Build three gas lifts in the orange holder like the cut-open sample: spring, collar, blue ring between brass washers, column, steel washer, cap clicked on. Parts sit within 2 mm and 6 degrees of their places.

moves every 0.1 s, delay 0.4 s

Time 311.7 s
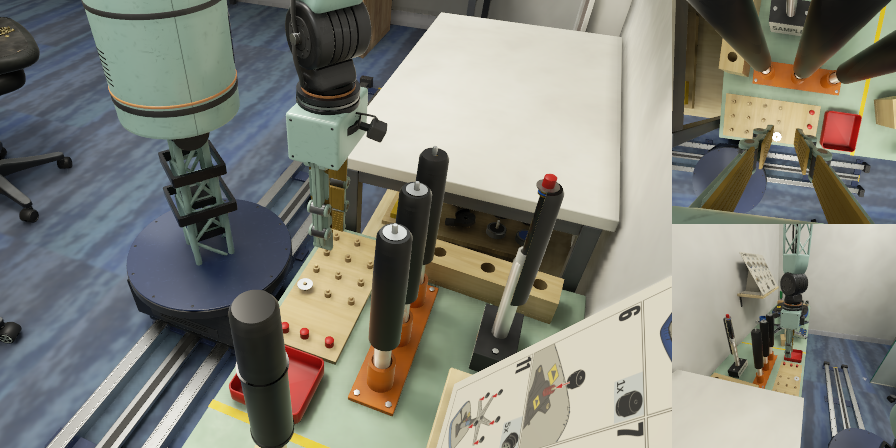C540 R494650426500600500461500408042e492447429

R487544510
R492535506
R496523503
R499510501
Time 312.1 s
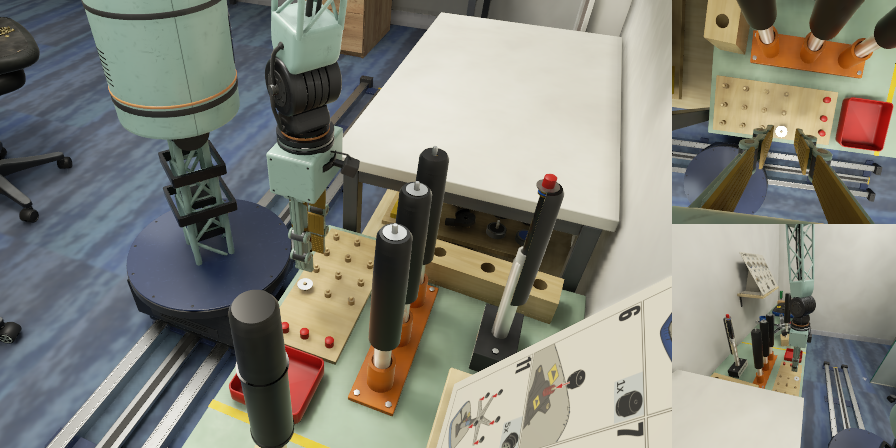C540 R486670432500600500461500408042e494469419

R500503500
hold
hold
R500506500
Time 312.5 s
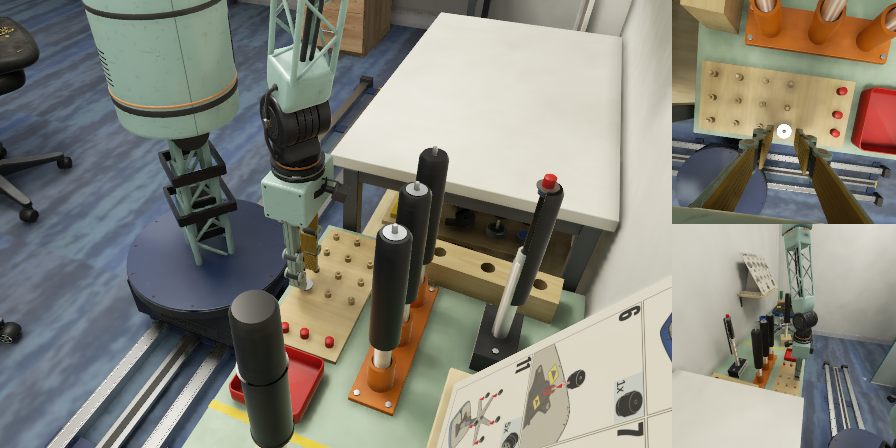C540 R483681434500600500461500408042e495480415

R501511500
R501514500
R500511500
R499507500
hold
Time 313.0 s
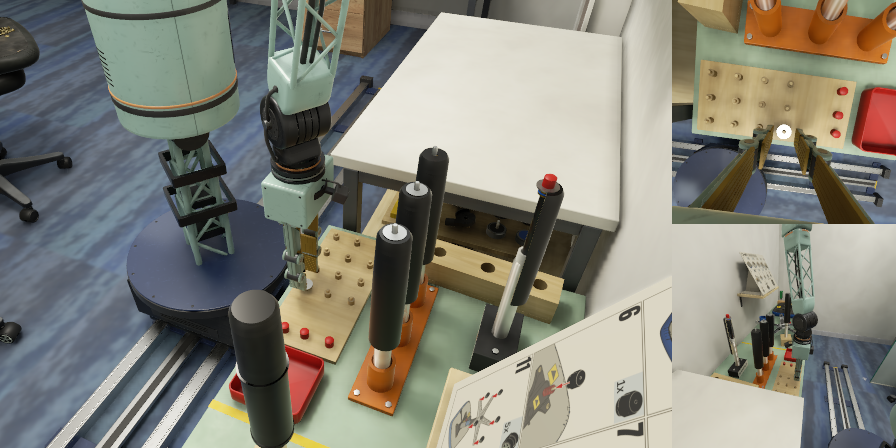C540 R483683434500600500461500408042e496483415

R500500500
hold
R500500500500500500482
hold
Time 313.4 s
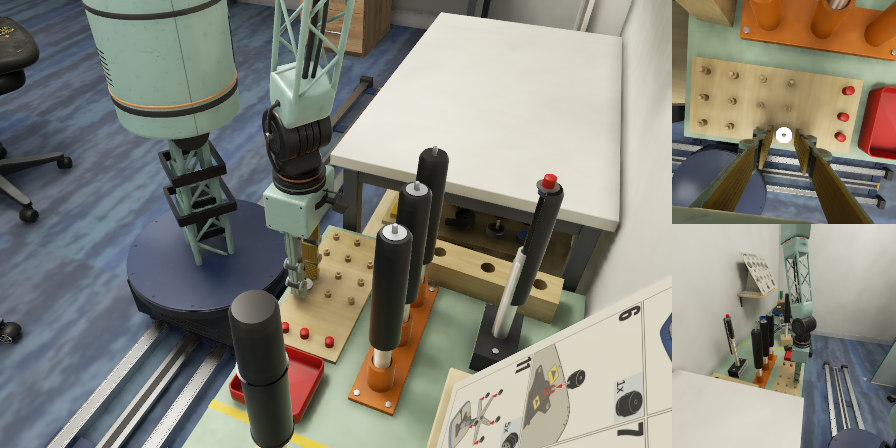C540 R483687434500600500461500408042e496486414

hold
hold
hold
hold
R500498500500500500491
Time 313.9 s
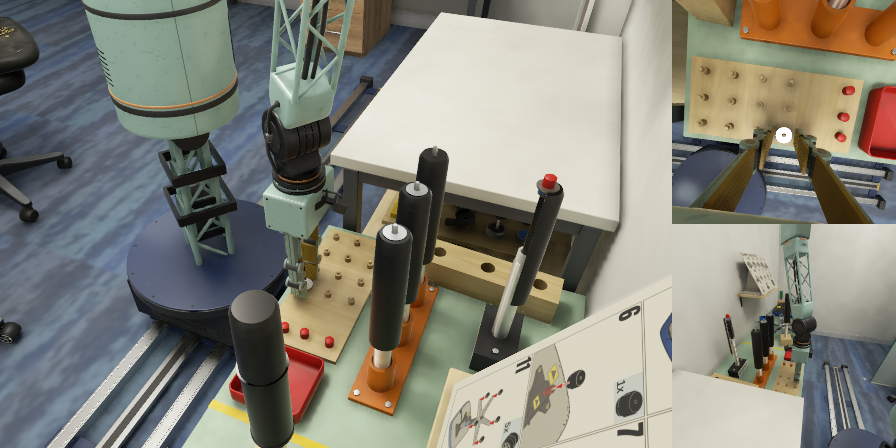C540 R484687434500600500461500408030e496486414

R501490500
R502479500
R505465501
R510455500
R515449501
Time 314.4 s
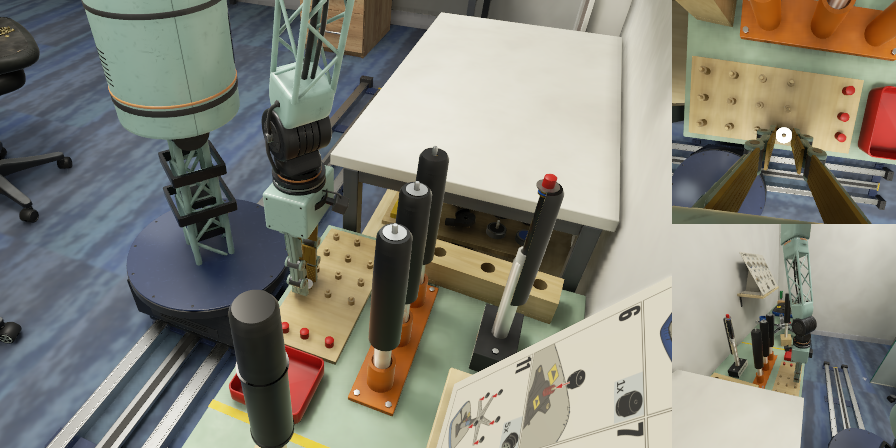C540 R484685434500600500461500408030e496485415

R519448501
R521448501
R521449501
R522449500
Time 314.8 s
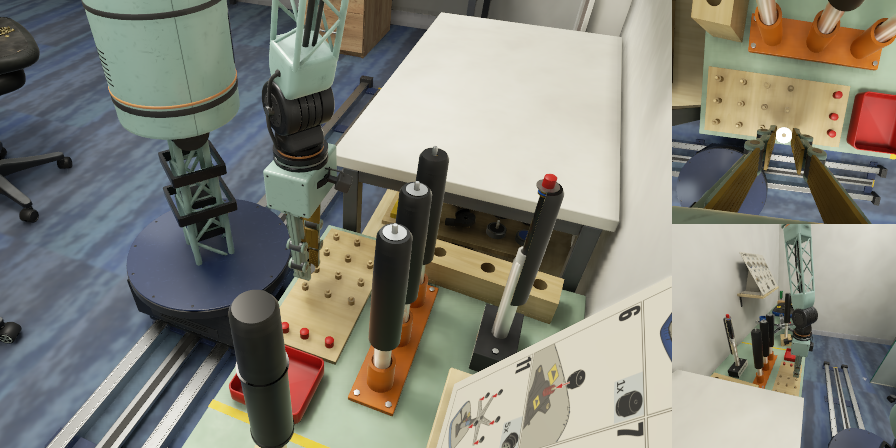C540 R486670434500600499461499408030e496466422

R522448500
R522449500
R522449500
R522448501
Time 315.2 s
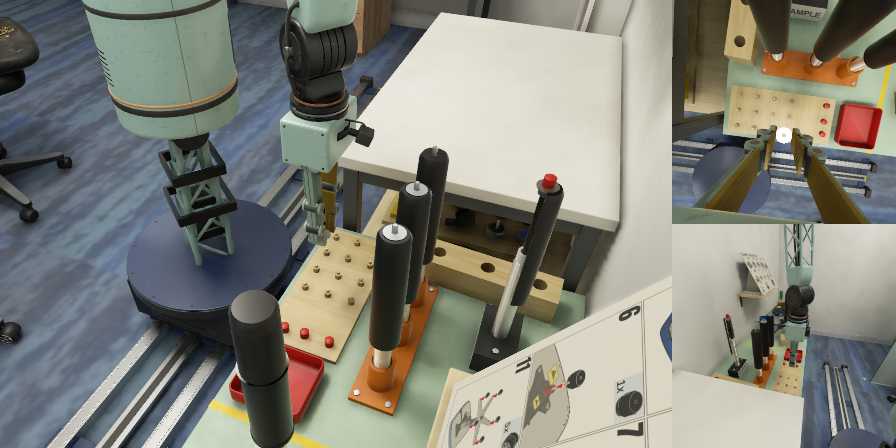C540 R495648435500600499461499408030e496443435

R523448500
R525450499
R530453497
R537459493
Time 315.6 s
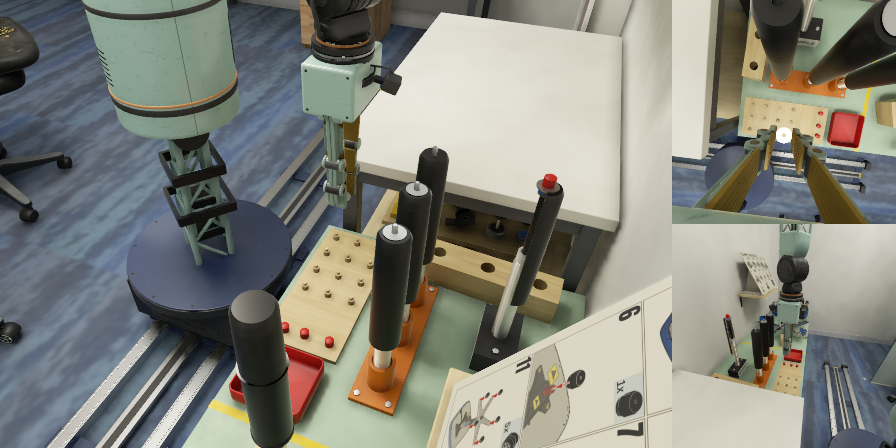C540 R505623435500600500461500408030e493422450

R542467489
R545481485
R545492484
R536501486
